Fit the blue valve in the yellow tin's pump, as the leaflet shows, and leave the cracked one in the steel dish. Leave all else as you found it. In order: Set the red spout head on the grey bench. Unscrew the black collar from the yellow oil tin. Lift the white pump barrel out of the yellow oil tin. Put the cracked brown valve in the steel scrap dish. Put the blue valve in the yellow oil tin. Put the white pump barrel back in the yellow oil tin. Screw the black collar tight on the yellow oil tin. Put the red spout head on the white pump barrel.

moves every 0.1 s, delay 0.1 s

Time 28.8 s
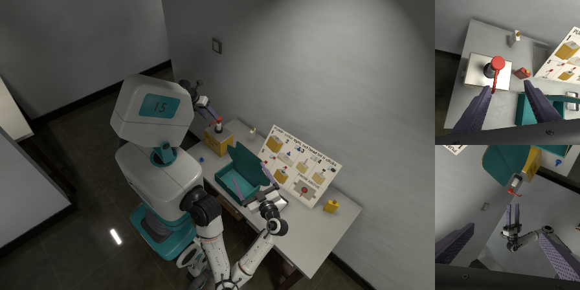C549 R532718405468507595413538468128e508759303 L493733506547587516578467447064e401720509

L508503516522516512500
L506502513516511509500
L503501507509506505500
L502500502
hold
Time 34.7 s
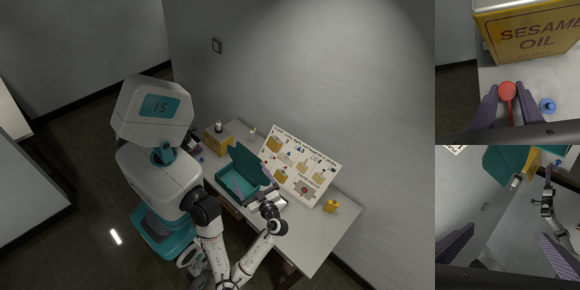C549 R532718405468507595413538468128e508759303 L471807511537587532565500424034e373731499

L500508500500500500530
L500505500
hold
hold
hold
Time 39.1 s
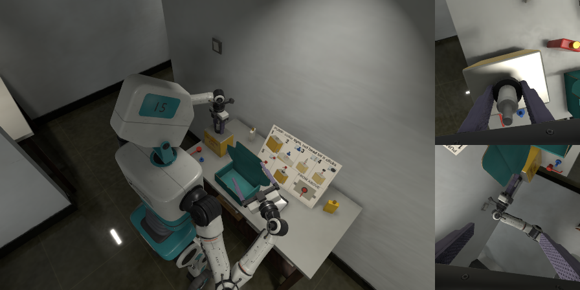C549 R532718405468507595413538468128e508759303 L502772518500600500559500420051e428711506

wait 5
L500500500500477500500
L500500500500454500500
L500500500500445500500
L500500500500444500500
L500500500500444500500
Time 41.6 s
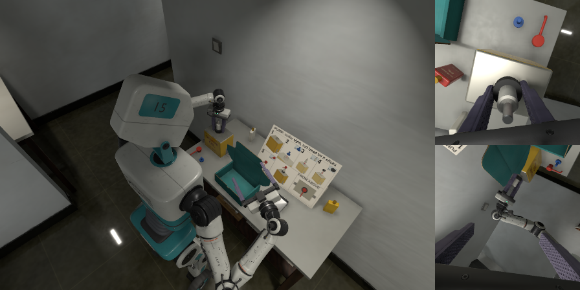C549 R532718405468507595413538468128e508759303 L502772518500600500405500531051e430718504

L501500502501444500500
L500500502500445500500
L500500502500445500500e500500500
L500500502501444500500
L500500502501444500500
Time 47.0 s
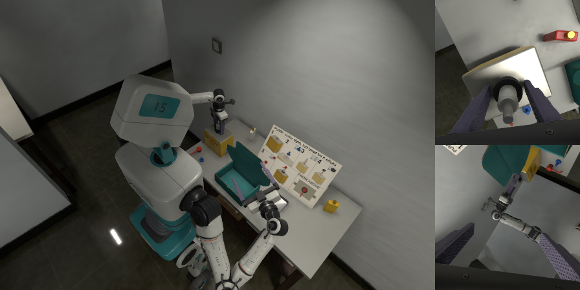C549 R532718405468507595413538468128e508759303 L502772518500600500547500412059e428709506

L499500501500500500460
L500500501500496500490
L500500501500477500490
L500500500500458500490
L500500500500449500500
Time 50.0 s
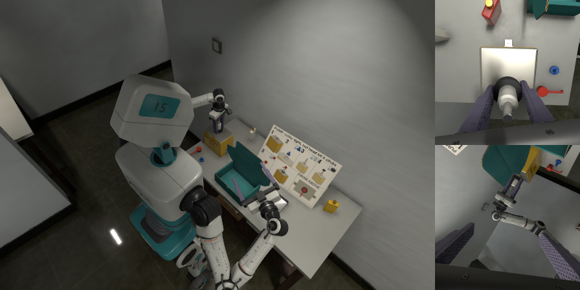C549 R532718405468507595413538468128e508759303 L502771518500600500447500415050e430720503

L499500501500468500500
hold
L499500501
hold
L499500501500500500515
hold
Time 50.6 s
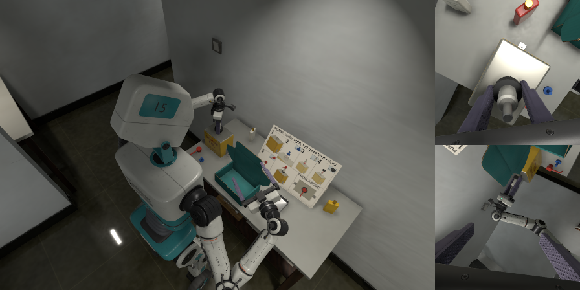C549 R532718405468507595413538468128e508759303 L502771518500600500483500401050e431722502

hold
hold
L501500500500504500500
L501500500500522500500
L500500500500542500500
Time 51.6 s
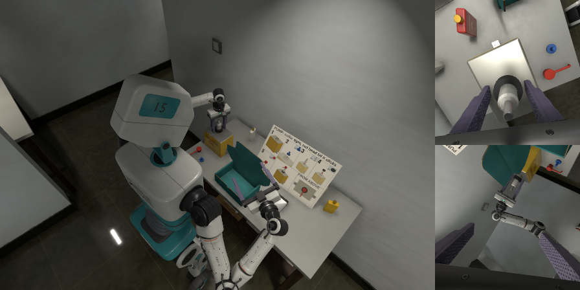C549 R532718405468507595413538468128e508759303 L502771518500600500407500464065e430718504

L500499500500553500500
L500499500500553500500
L500500500500553500500
L500500500500553500500
L500500500500553500500
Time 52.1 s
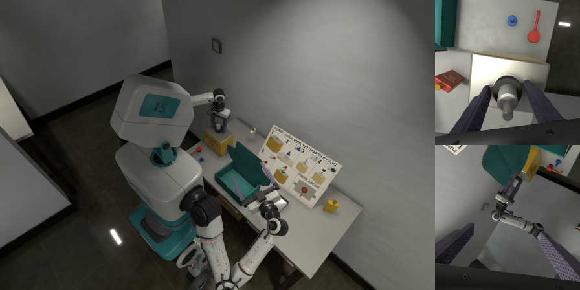C549 R532718405468507595413538468128e508759303 L502771518500600500419500559065e429715505

L500500500500553500500
L500500500500554500500
L500500500500554500500
L500500500499553500500
L500500500499553500500
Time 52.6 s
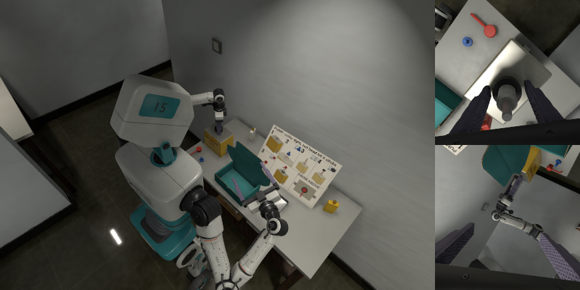C549 R532718405468507595413538468128e508759303 L502771518500600500507500600065e429713505

L500500500500553500500
L500500500500553500500
L500500500500553500500
L500500501500553500500
L500500500500553500500
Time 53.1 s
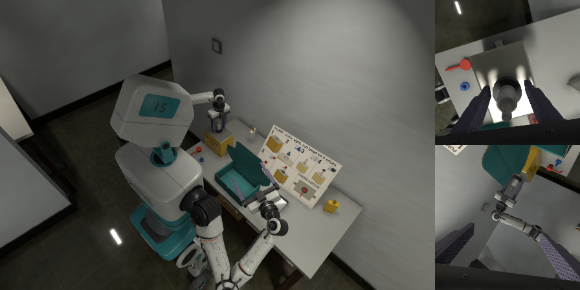C549 R532718405468507595413538468128e508759303 L502771518500600500588500548065e428711506

L500500500500553500500
L500500500500553500500
L500500500500553500500
L500500500500553500500
L500500500500553500500
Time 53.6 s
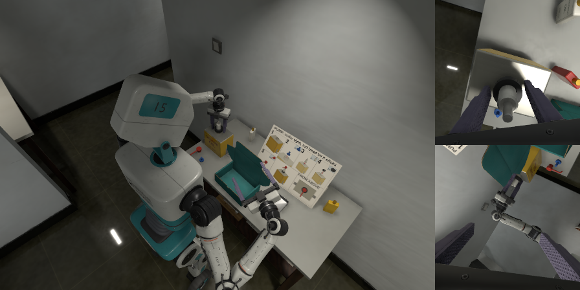C549 R532718405468507595413538468128e508759303 L502771518500600500588500452065e428709506

L500500500500550500500
L500500500500531500500
L500500500500511500500
hold
L500500500500500500460
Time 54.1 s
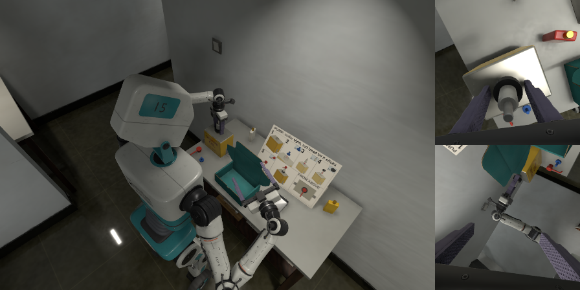C549 R532718405468507595413538468128e508759303 L502771518500600500546500411065e428708506

L500500500500500500460
L500500500500500500460
L500500500500499500460
L500500501500496501490
L500500501500478501490
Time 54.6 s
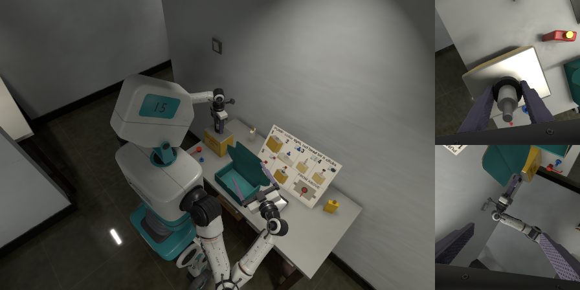C549 R532718405468507595413538468128e508759303 L502771518500600500547499412051e428708506

L500500501501457500490e500506499
L500500501501448500500
L500500501500447500500
L500500501500447500500
L500500500500447500500
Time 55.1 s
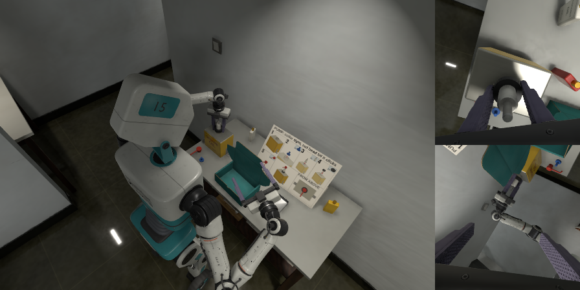C549 R532718405468507595413538468128e507759303 L502771518500600500597500474051e428710506

L500500500500447500500
L500500500500447500500
L500500500500446500500
L501500500500446501500
L501500500500447501500
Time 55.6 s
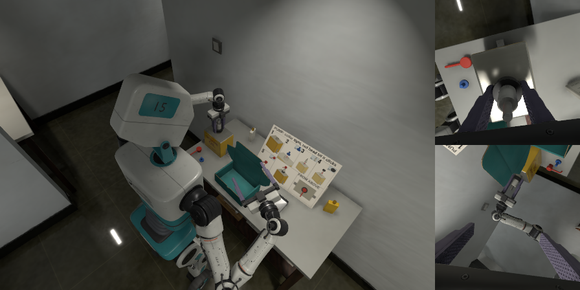C549 R532718405468507595413538468128e507759303 L502771518500600500573500568051e428712506

L501500501500447500500
L501500501500447500500
L501500501500447500500
L501500501500447500500
L501500501500446500500
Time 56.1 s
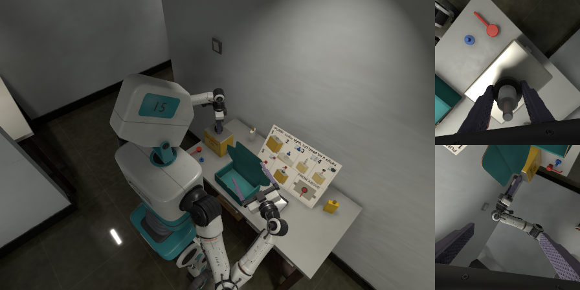C549 R532718405468507595413538468128e507759303 L502771518500600500483500598051e429713505

L501500501500446500500
L501500501500447500500
L501500501500447500500
L501500501500447500500
L501500502500447500500
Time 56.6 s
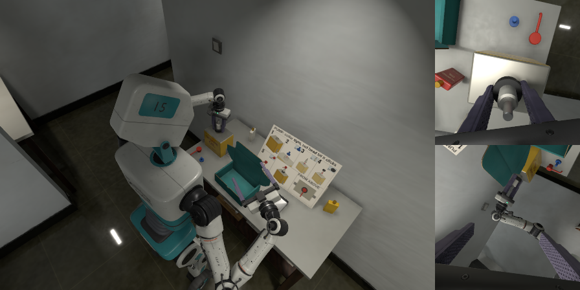C549 R532718405468507595413538468128e507759303 L502771518500600500408500538051e429715505

L501500502500446499500
L501500502500446499500e501509498
L500500502500447500500
L500500502501447500500
L500500502501446500500
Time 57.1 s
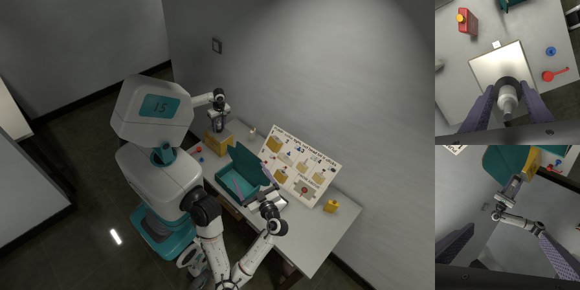C549 R532718405468507595413538468128e508759303 L502771518500600500418500443051e430718504

L500500502500446500500
L500500501501450500500
L500500501501469500500
L500500501500489500500
hold
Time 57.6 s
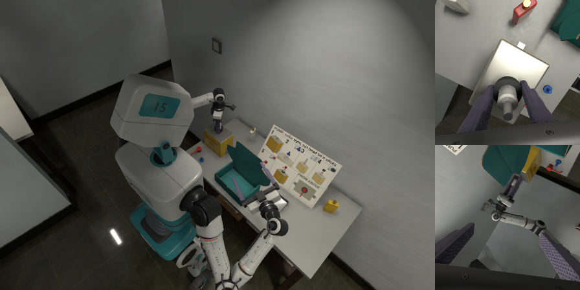C549 R532718405468507595413538468128e508759303 L502770518500600500482500402051e431721503

hold
L500500501500500500514
hold
hold
hold
L500500500500504500500
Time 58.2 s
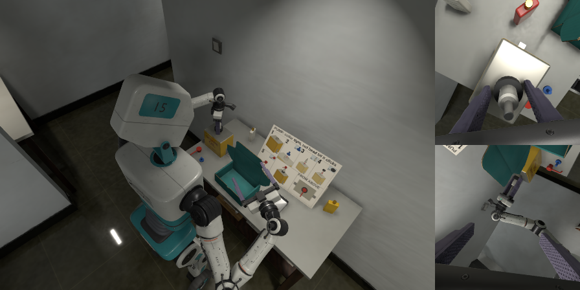C549 R532718405468507595413538468128e508759303 L502770518500600500483500401065e431721503

L500500500500523500500
L500500500500543500500
L500500500500551500500
L500500500500553500500
L500500500500553500500
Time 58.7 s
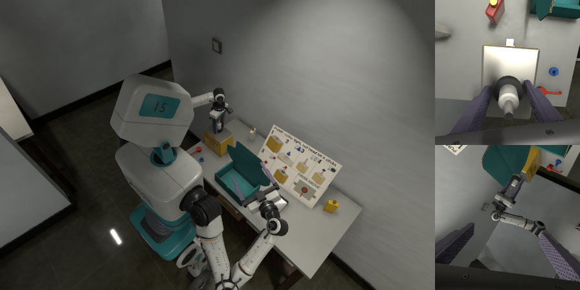C549 R532718405468507595413538468128e508759303 L502770518500600500435500424065e431719503

L500500500500553499500
L500500500500553499500
L500499500500553500500
L500500500500553500500
L500500500500553500500
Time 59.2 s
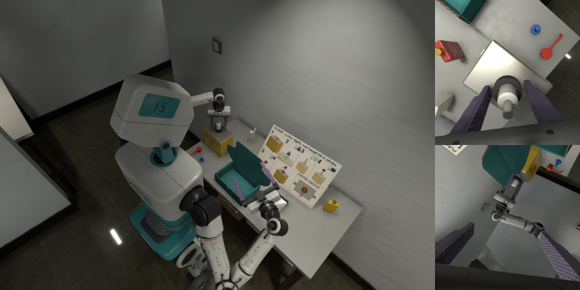C549 R532718405468507595413538468128e508759303 L502770518500600500401500513065e429716504

L500500500500553500500
L500500500500553500500
L500500500500553500500
L500500500500553500500
L500500500500553500500
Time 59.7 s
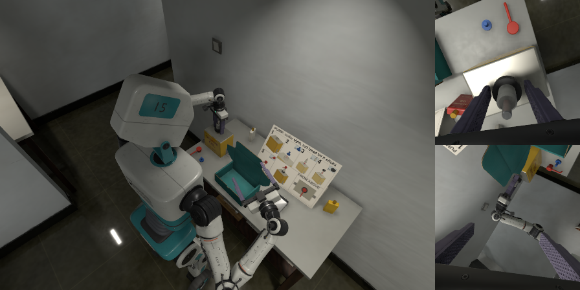C549 R532718405468507595413538468128e508759303 L502771518500600500458500591065e429713505

L500500500500554500500
L500500500499554500500
L500500500499553500500
L500500500500553500500
L500499500500553500500
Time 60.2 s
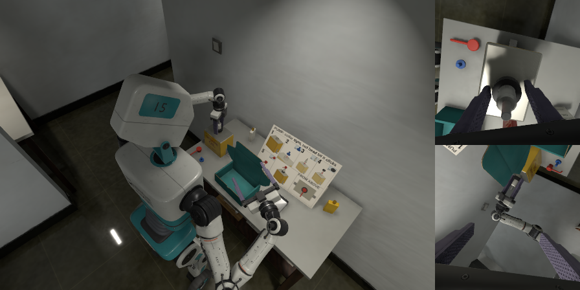C549 R532718405468507595413538468128e508759303 L502771518500600500554500584065e429711506

L500500500500553500500
L500500500500553500500
L500500500500553500500
L500500500500553500500
L500500500500553500500
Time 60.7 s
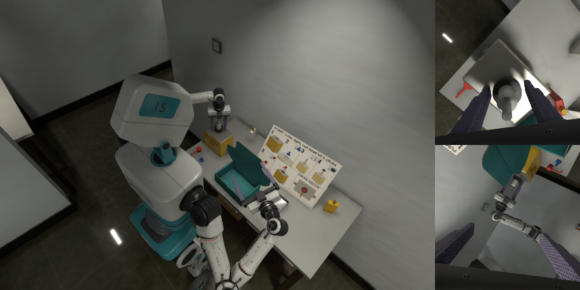C549 R532718405468507595413538468128e508759303 L502770518500600500600500499065e428709506

L500500500500553500500
L500500500500553500500
L500500500500549500500
L500500500500531500500
hold
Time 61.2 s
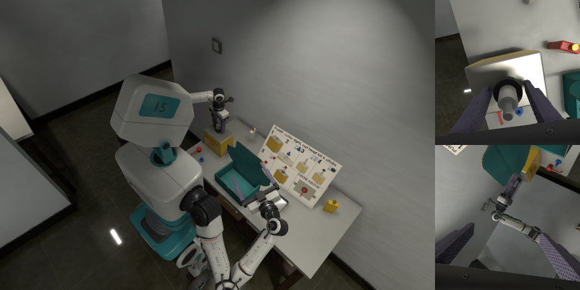C549 R532718405468507595413538468128e508759303 L502770518500600500555500417065e428708506

hold
L500500500500500500460
L500500500500500500460
L500500500500500500460
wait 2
L500500501500500500460
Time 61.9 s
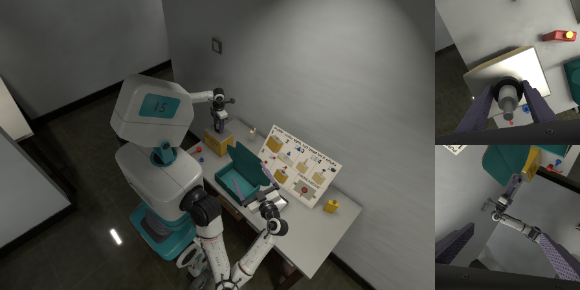C549 R532718405468507595413538468128e508759303 L502770518500600500547500412051e428708506

L500500501500496500490
L500500501500478500490
L500500501500458500490e501506499
L500500501500449500500
L500500500500448500500
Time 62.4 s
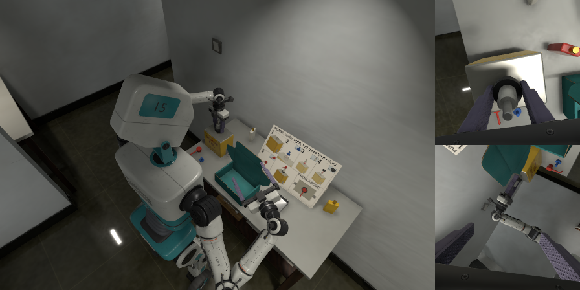C549 R532718405468507595413538468128e507759303 L502770518500600500572500431051e428709506

L500500500500448500500
L500500500500448500500
L500500500500448500500
L500500500500448500500
L500500500500448500500
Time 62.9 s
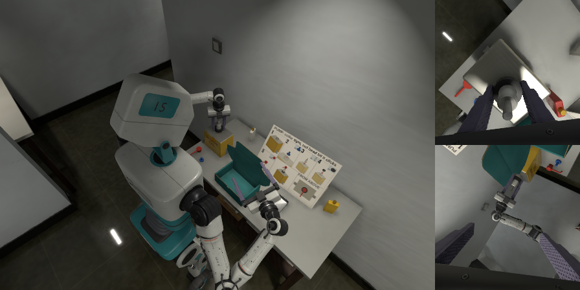C549 R532718405468507595413538468128e507759303 L502770518500600500598500521051e428711506

L501500500500448500500
L501500500500447500500
L501500501500447500500
L501500501500448500500
L501500500500452500500
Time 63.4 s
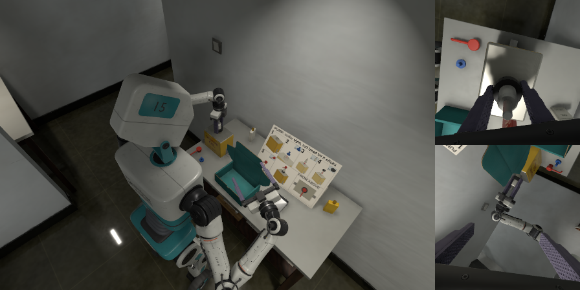C549 R532718405468507595413538468128e507759303 L502770518500600500536500593051e429712505

L501500501500470500500
L501500501500489499500
hold
hold
L501500501500501500514
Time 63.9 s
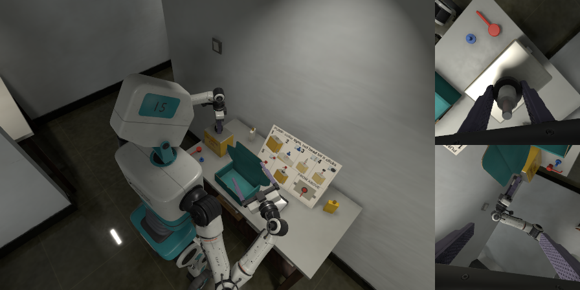C549 R532718405468507595413538468128e507759303 L502770518500600500490500599051e429713505

hold
hold
hold
hold
hold
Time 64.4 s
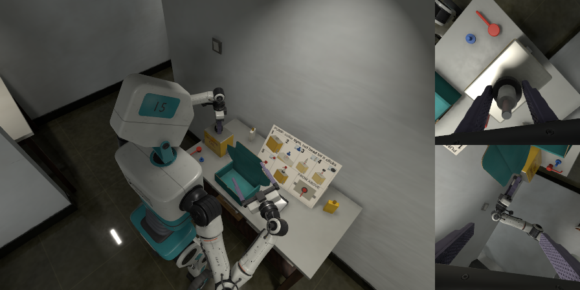C549 R532718405468507595413538468128e507759303 L502770518500600500490500599065e429713505

L500499499501502500500
L500498500501510500500
L500497500500521500500
L500496500499533500500
L499494500500541500500
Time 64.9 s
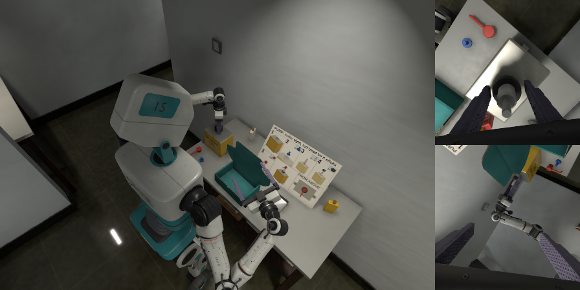C549 R532718405468507595413538468128e507759303 L502769518500600500506500600065e429712505

L499493500500545500500
L500493500500547500500
L500494500502546501500
L500495501504544501500
L500495502509539502500
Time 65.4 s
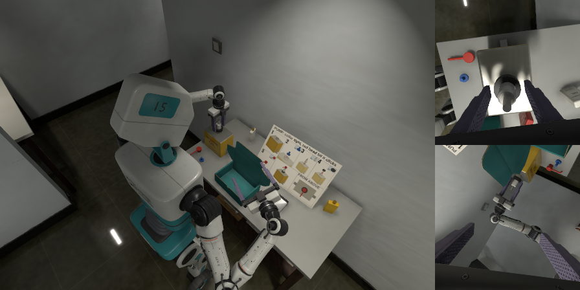C549 R532718405468507595413538468128e507759303 L502766518500600501578499563065e428709506

L500496503515534502500
L500496502519531502500
L500496503520530502500
L501496503520529501500
L502496502519526501500
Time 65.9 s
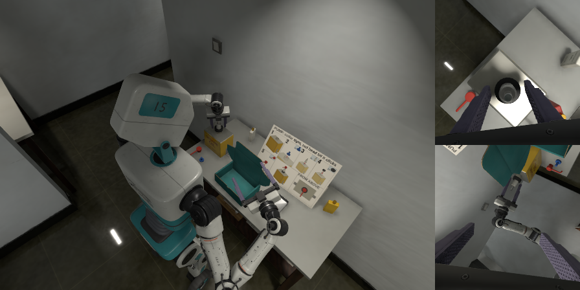C549 R532718405468507595413538468128e507759303 L502764520505596528600495501065e424706508

L502496501515521501500
L501497501510515501460
L500499500505507501460
L500500500501502500460
hold
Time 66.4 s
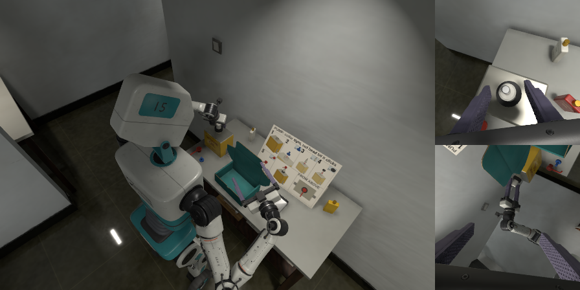C549 R532718405468507595413538468128e507759303 L503762520517586547594500466065e419704509

L500500500500500500460
L500500500500500500465
hold
hold
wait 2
R498498512500498494460 L490492502
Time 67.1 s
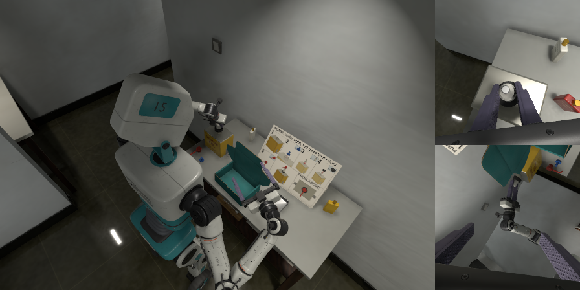C549 R532718405468507595413538468128e507759303 L503762520517587547594500466029e419704509

R496497525500496486460 L479484504
R494495537500494479460 L465477507
R492493546500493475460 L459470507
R493493549500493473460 L459470507
R494494547500493473467e563454518 L461470506
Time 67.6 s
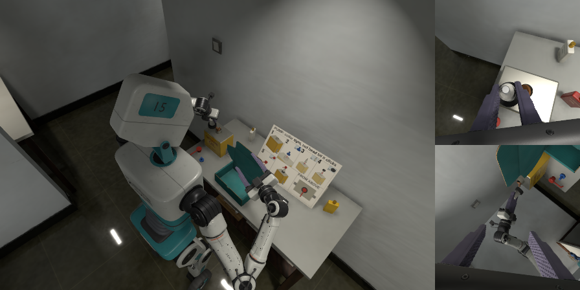C549 R530716420463517591430560461075e527753308 L490752523518586547594499465029e406700511

R495494542500494476500e553453519 L465473506
R497495536500495480500e539467528 L469476506
R498495533500496481500e528489543 L472477505
R497495538500495479500e523503562 L469476505
R495494545500493475500e522496573 L464472506
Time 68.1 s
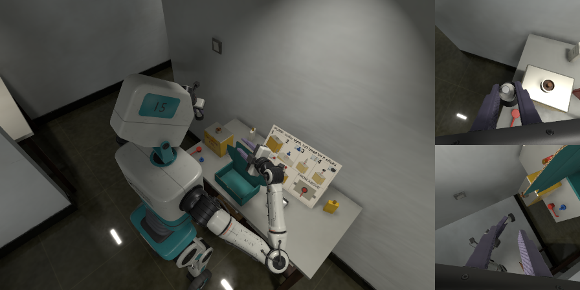C549 R528713442464534587466582454042e553735323 L472738526518586547594500466029e388695510

R494493550500492472500e520481571 L464473507
R495493551500493472500e514473567 L468476506
R495496550500492472500e507473562 L480484503
R493500548500490472500 L492493501
R491507545499489473500
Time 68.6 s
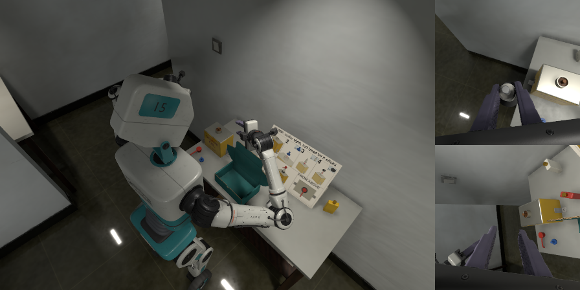C549 R525711468472551581516586451042e562726360 L455725529518586547594500465029e373693506

R488514541499488473500
R485522536498486474500
R484530533497484475500
R482536530496483476500
R480541528496483477500
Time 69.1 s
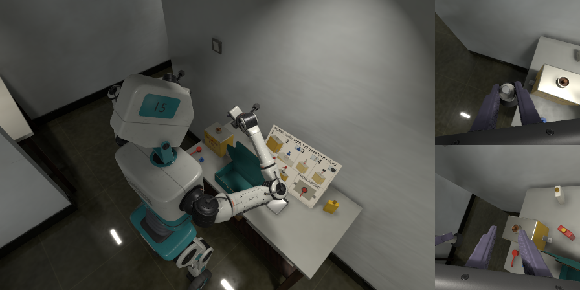C549 R518720490481566573566563459042e557717384 L455725529517586547594500466029e374693506

R480543527495482477500
R480543526495482477500
R480542526495482477500
R480543525495482477500
R483537522496484480500
